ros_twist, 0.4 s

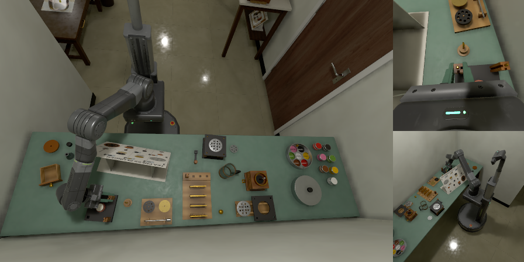R 648 -152 886, 8 62 -78, 99 -13 0, 19. Base. Camera 700 159 2003, -37 15 -92, 5 99 14

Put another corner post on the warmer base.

twist: {linear: {x: -0.001, y: 0.002, z: -0.030}, angular: {x: 0.00, y: 0.00, z: 0.00}}
gripper: {position: 0.000}
cmd_vel: {linear: {x: 0.000, y: 0.000}, angular: {z: 0.000}}
